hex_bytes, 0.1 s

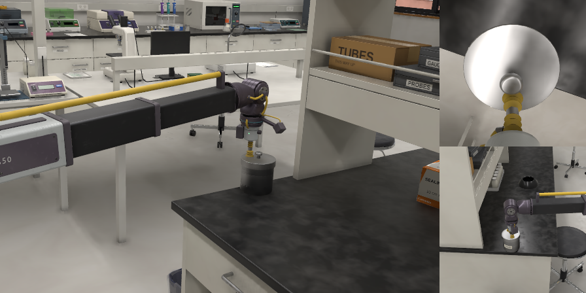R 112 507 1466, 0 100 0, -37 1 -93, 40. Camera 1403, 2 31 95, 100 -5 0

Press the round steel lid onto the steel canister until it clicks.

8007FE77F800800800000
